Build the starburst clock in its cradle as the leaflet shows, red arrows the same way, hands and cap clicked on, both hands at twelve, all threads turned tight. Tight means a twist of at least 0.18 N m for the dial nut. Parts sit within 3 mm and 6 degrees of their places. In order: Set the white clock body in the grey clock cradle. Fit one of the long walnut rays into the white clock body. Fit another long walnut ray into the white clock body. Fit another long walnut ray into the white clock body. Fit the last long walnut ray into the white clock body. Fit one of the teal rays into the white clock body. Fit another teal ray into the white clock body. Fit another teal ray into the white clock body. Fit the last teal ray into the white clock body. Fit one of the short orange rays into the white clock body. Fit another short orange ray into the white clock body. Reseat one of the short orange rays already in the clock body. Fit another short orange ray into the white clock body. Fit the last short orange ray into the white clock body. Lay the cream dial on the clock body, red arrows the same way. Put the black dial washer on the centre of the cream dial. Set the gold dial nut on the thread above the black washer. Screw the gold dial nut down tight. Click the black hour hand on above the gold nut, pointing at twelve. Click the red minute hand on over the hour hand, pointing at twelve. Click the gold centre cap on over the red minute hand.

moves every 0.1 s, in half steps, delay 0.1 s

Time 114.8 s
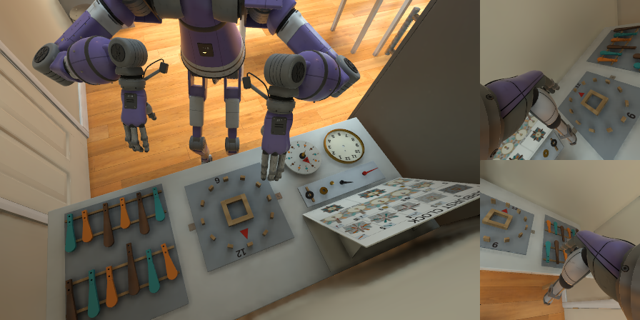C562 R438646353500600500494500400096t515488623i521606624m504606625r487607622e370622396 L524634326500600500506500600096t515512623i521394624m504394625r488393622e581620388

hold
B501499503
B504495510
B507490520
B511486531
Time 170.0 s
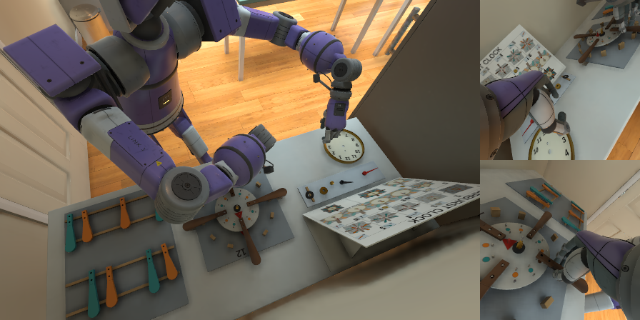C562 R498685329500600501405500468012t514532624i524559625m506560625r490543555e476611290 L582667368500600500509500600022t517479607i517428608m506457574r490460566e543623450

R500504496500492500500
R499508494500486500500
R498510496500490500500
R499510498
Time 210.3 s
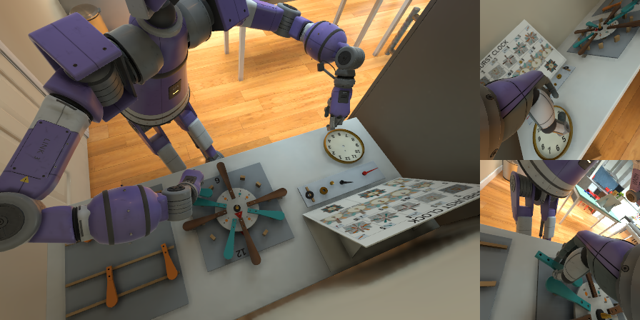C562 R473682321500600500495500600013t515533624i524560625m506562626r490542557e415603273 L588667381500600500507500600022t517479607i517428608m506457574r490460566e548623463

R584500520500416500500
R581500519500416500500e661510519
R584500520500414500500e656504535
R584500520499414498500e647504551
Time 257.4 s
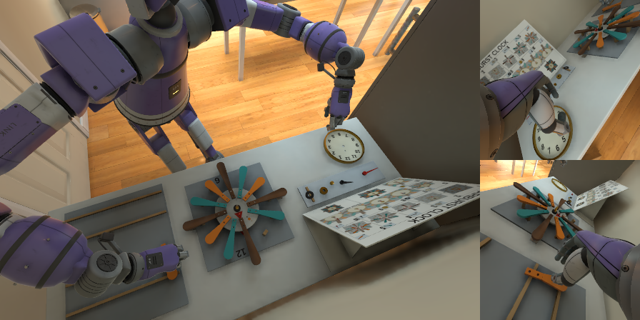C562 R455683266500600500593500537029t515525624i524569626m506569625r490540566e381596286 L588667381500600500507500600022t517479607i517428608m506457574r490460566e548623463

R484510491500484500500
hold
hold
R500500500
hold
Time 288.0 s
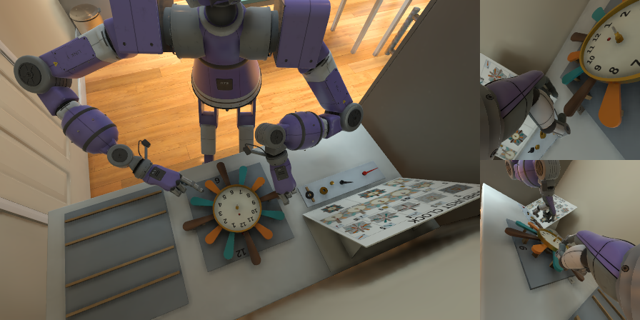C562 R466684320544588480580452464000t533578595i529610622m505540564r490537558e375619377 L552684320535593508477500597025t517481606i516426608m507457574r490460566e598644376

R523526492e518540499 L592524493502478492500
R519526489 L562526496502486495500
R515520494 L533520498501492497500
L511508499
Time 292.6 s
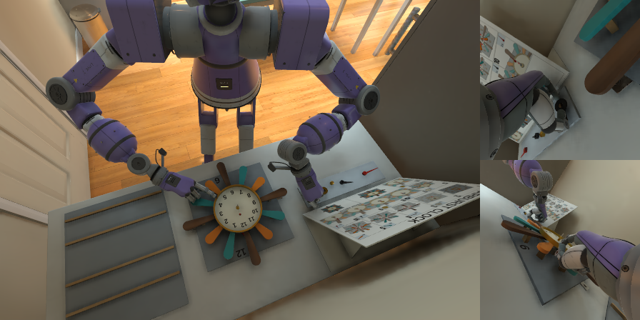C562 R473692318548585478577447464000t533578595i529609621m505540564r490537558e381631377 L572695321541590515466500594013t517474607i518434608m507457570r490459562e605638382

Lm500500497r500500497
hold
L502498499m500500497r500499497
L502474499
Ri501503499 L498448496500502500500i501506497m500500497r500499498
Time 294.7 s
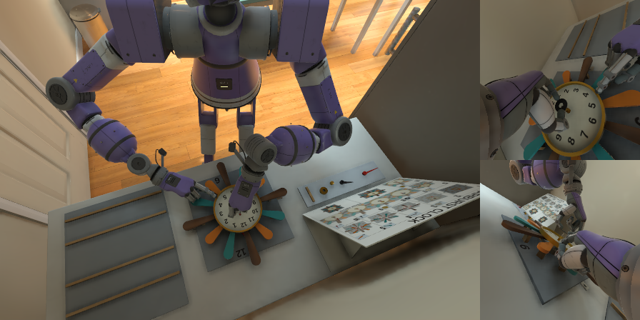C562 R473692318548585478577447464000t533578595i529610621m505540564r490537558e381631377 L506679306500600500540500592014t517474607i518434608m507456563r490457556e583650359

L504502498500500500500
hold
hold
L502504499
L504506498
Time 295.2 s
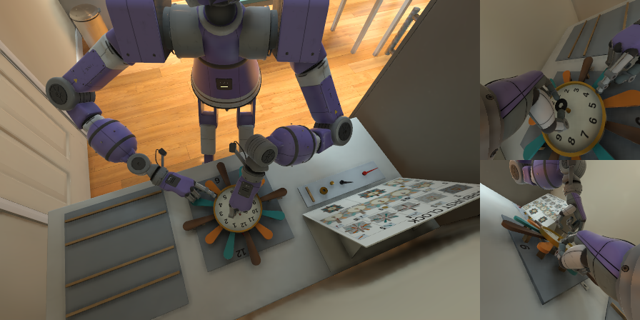C562 R473692318548585478577447464000t533578595i529610621m505540564r490537558e381631377 L507679306500600500540500592014t517474607i518434608m507456563r490457556e583650360

L504510498
L504510498
L504510498
L502512499
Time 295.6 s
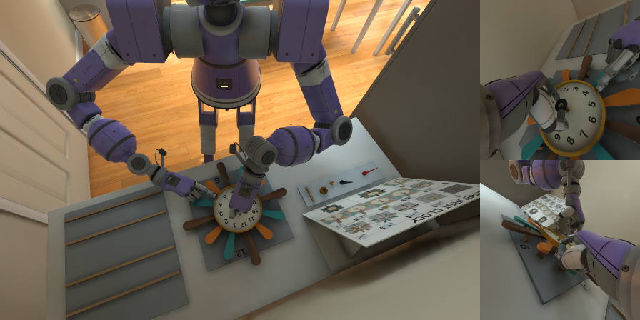C562 R473692318548585478577447464000t533578595i529610621m505540564r490537558e381631377 L507681306500600500540500592014t517474607i518434608m507456563r490457556e583650360

L502512499
L502510499
Ri501504500 L504510498
L502512499
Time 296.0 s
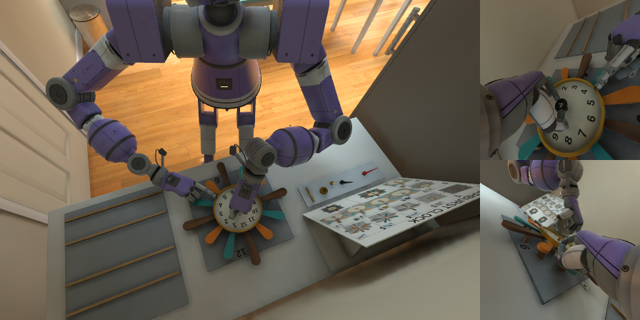C562 R473692318548585478577447464000t533578595i529610622m505540564r490537558e381631377 L507683306500600500540500592014t517474607i518434608m507456563r490457556e583651361

L502512499
Ri500499500 L502510499
Ri500504498 L504510498
Ri500505497 L504512498
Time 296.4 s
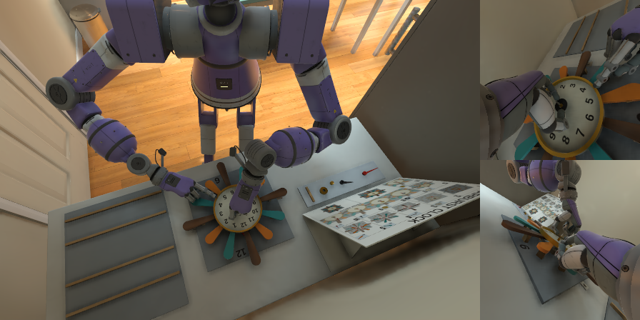C562 R473692318548585478577447464000t533578595i529609623m505540564r490537558e381631377 L507685306500600500540500592014t517474607i518434608m507456563r490457556e583651362

L501512497
Ri500504498 L502512499
Ri500505498 L502510499
L502510499
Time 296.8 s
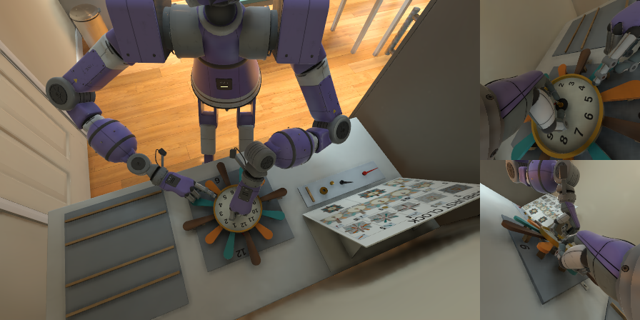C562 R473692318548585478577447464000t533578595i529610622m505540564r490537558e381631377 L507688306500600500540500592013t517473607i518435608m507456563r490457556e583652363

L502508499
hold
hold
L502502499
hold
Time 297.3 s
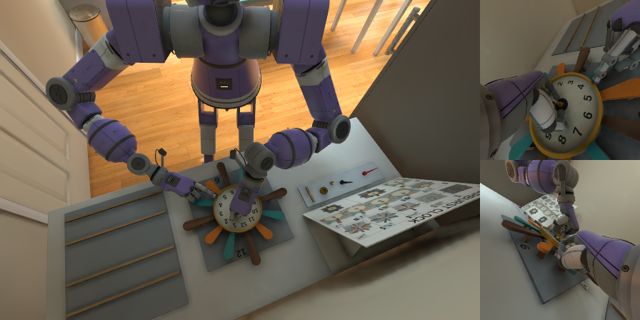C562 R473692318548585478577447464000t533578595i529610622m505540564r490537558e381631377 L507688306500600500540500592013t517473607i518435608m507456563r490457556e583652363

Ri500505498 Lt500498499i500503499
Lt500499500i500501500
L502500499t500501500i500499500
Lt500502500i500498500
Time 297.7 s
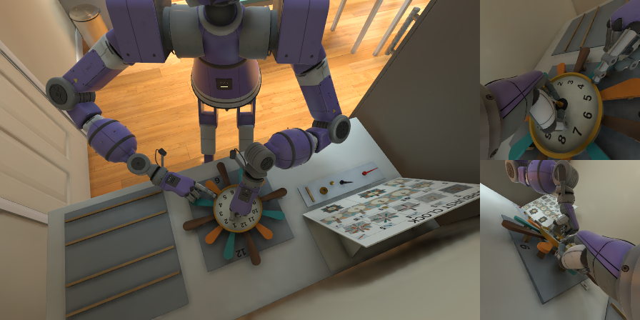C562 R473692318548585478577447464000t533578595i529610622m505540564r490537558e381631377 L507689306500600500540500592013t517473607i517435608m507456563r490457556e583652364

Lt500504501i500497500
Lt499507501i499493500m500501504r500501504
Lt500507500i499492500m500501507r500502506
Lt499505499m500501507r500502506
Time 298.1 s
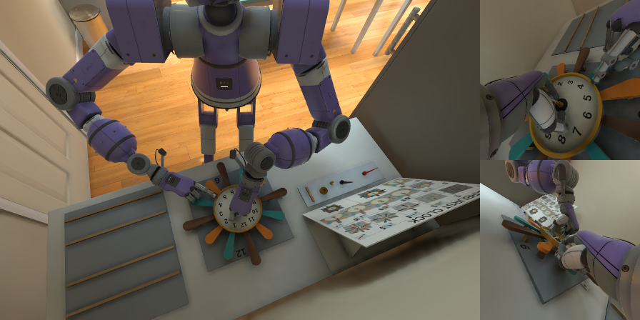C562 R473692318548585478577447464000t533578595i529610621m505540564r490537558e381631377 L507688306500600500540500592020t516478608i517430608m507456565r490458558e583652363

Lt500502499m500500506r500501505
Ri500505497 Lm500500504r500500504
hold
Lm500499502
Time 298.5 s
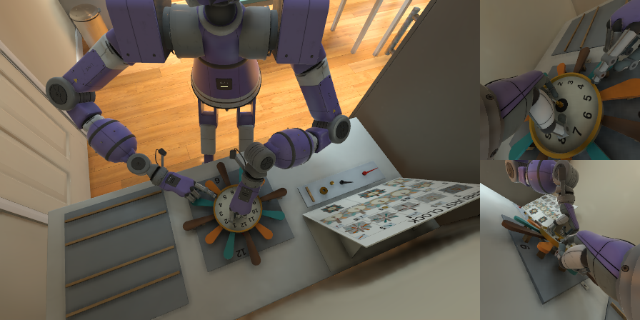C562 R473692318548585478577448464000t533578595i529610621m505540564r490537558e381631377 L507688306500600500540500592026t516482607i517425608m507457573r490460565e583652363

Ri500503499 L502486499
L502460499
Ri501503499 L523444504500498500500
L560446510500496500500e551464506
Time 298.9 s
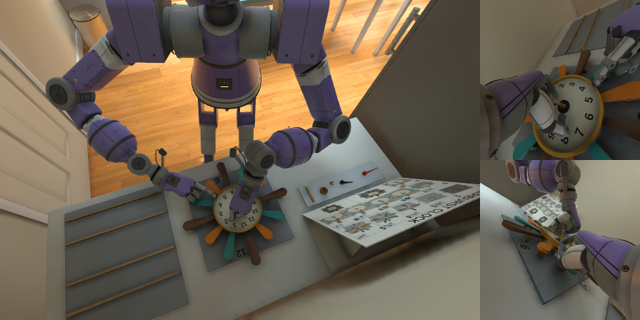C562 R473692318548585478577448464000t533578595i529610620m505540564r490537558e381631377 L507683306500600500540500592026t516482607i517425608m507456574r490459566e584650362

L592468518500492500500e583448534
L611496523501490502500
L622516526503490501500
L619526526502490499500
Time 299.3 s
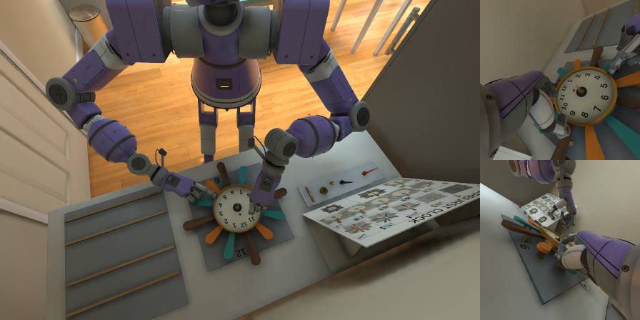C562 R473692318548585478577448464000t533578595i529610620m505540564r490537558e381631377 L528678311500600500534500594026t516482607i517425608m507456574r490459566e604636374

Ri500503500 L621530525500490500500
L618530524500490500500
L621530525500490500500
Ri500504499 L622528526500490500500
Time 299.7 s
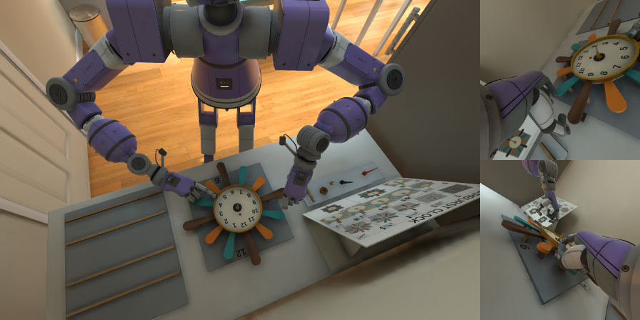C562 R473692318548585478577447464000t533578595i529610621m505540564r490537558e381631377 L553684317500600500527500596026t516482607i517425608m507456574r490459566e618611387

L621524525500490500500
Ri500505499 L617520522500490500500
L598520521500492500500
Ri500504498 L570522514503494501500
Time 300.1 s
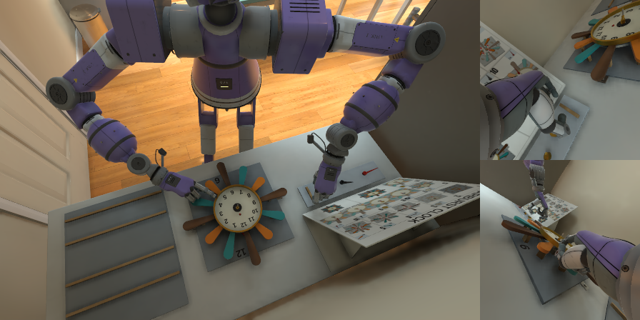C562 R473692318548585478577447464000t533578595i529610622m505540564r490537558e381631377 L579689323500600500520500598026t516482607i517425608m507456574r490459566e620587386

Ri500505497 L538520507
L517510502500498500500
hold
hold
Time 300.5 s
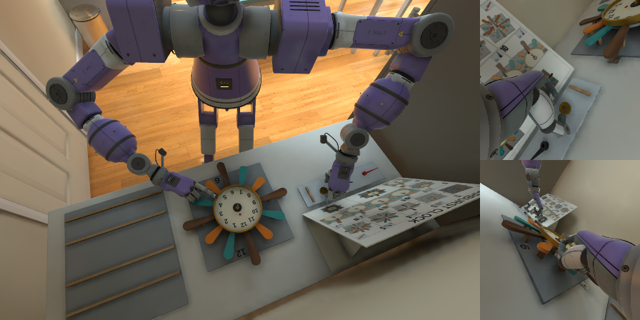C562 R473692318548585478577447464000t533578595i529610622m505540564r490537558e381631377 L586691325500600500518500598026t516482607i517425608m507456574r490459566e621586386

hold
hold
L501516497
L501530497500498500500
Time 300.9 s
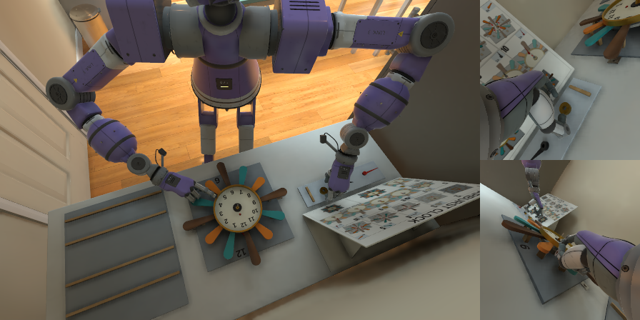C562 R473692318548585478577447464000t533578595i529610621m505540564r490537558e381631377 L586692325500600500518500598026t516482607i517425608m507456574r490459566e621588387

L502532499
L502524499
L502514499
hold
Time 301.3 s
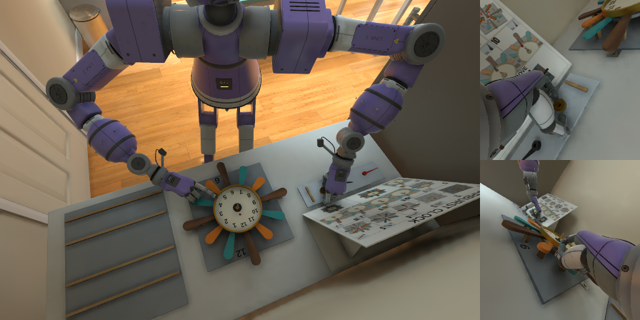C562 R473692318548585478577447464000t533578595i529610621m505540564r490537558e381631377 L586697325500600500517500599026t516482607i517426607m507456574r490459566e621593388

Li500499500
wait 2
Lt500495500i500504501
hold
Lt501496500i501505501
L502504499i501505500
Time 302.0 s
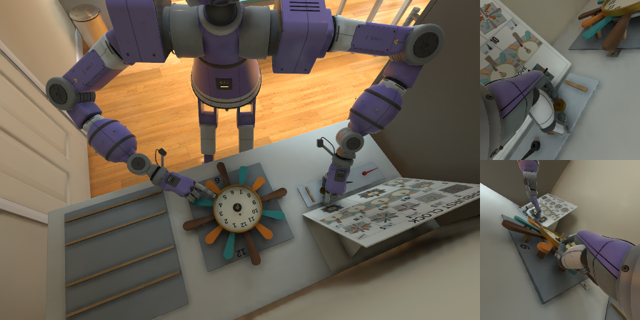C562 R473692318548585478577447464000t533578595i529610621m505540564r490537558e381631377 L585697325500600500517500599021t516478607i517428608m507456574r490459566e621593388

Ri500504498 Li501505500
Lt500498500i500505500
Lt500497500i500505501
Lt500496500i500504501
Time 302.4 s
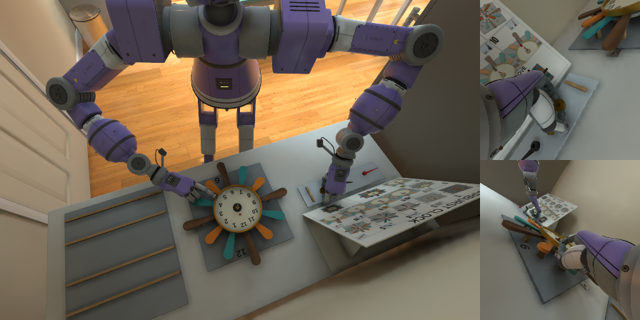C562 R473692318548585478577448464000t533578595i529610621m505540564r490537558e381631377 L585698325500600500517500599016t517476607i517434607m507456574r490459566e621594388

Lt500500499i500500501
Ri500503499 Lt500498499i500502499m500500499
Lt501496498i501504498m500500497r500500497
hold
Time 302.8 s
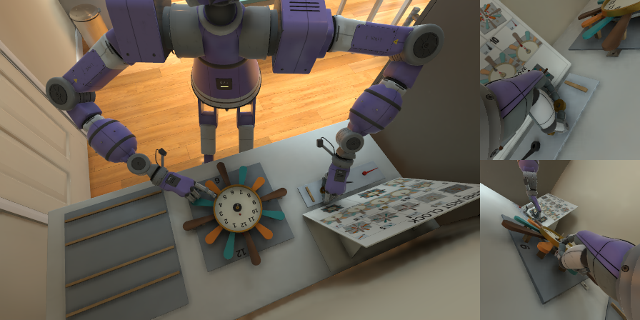C562 R473692318548585478577448464000t533578595i529610621m505540564r490537558e381631377 L585697325500600500517500599014t517475606i518435608m507456574r490459566e621594388

Lt500496499i501505499m500500497r500500497
Lm500500497r500500497
Lm500500497
L502502499m500500497r500500497
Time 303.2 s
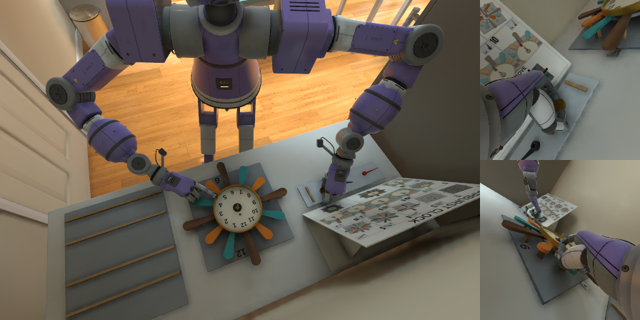C562 R473692318548585478577448464000t533578595i529610621m505540564r490537558e381631377 L585697325500600500517500599013t517473607i518435608m507456570r490459561e621593388

Ri500502500
L502488499m500500497r500499497
Ri500503499 L502466499
L495442491500498500500m500500497r500499498
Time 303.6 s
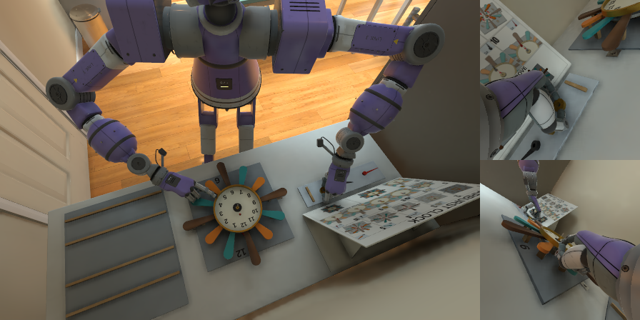C562 R473692318548585478577447464000t533578595i529609622m505540564r490537558e381631377 L585695325500600500517500599013t517473607i518435608m507456566r490459558e621589387

L479424482500494500500
L459436470500488500500i501506497m500499498r500499499
L437468460500484500500
L427492455500480500500
